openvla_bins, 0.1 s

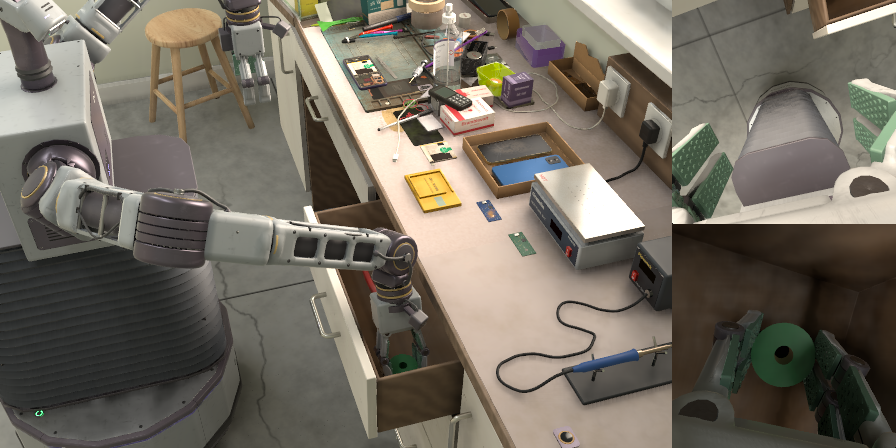R 124 261 1438, 13 93 35, -97 20 -16, 51. L -167 -273 1558, 4 76 64, 25 61 -75, 112. Camera 1171, -5 -77 -64

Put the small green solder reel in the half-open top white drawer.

128 131 131 128 128 128 94 128 128 128 128 128 128 255
